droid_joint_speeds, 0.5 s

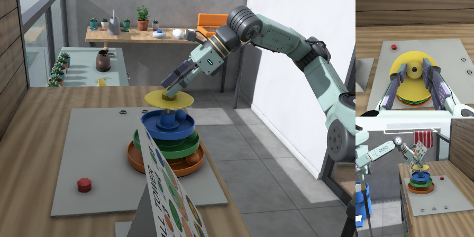R joints 82 107 -56 123 -82 70 37, 703 -37 220, 68 19 -71, 27 -96 0, 37. Torso joints 587. Base. Camera 580 841 543, 11 -90 -42, -99 -14 6

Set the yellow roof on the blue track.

[0.00, -0.01, -0.02, 0.03, -0.02, -0.02, 0.01, 0.77, 0.000, 0.000, 0.000, 0.000]
